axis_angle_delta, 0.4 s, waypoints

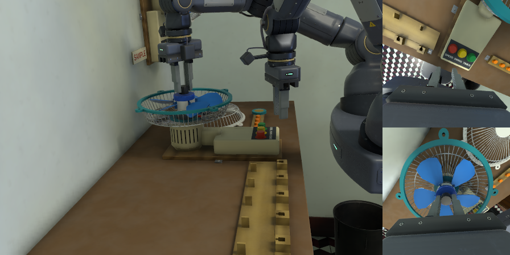R 567 18 186, 0 0 -100, -68 -74 0, 26. L 311 49 121, 0 0 -100, 34 -94 0, 28. Base. Camera 311 1009 407, 23 -92 -31, -97 -21 -8

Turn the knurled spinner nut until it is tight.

right position: 0.0 0.0 0.0; rotation: 0.00 0.00 -1.00 48.5; gripper: 1.6
left position: 0.0 0.0 0.0
base: 0.0 0.0 0.0
